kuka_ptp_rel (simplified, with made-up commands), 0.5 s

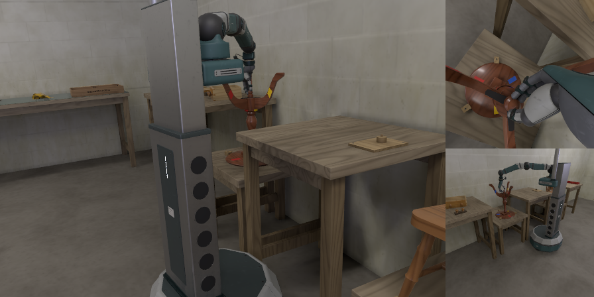R joints -41 78 33 67 -28, 558 432 948, -18 -54 -82, 30 77 -57, 21, tips 14 30 124, 24 64 125, 7 69 125. Torso joints 754. Base. Camera -638 -1131 1154, 52 81 -26, 83 -55 -6

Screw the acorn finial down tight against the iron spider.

PTP_REL {A1 2.97, A2 -1.99, A3 4.19, A4 0.49, A5 55.45}
GRIP(5.9)
SET_thumb({thumb_x 1.1, thumb_y 5.4, thumb_z -2.0})
SET_index({index_x -0.1, index_y -3.4, index_z -1.0})
SET_middle({middle_x -0.6, middle_y -2.6, middle_z -1.0})
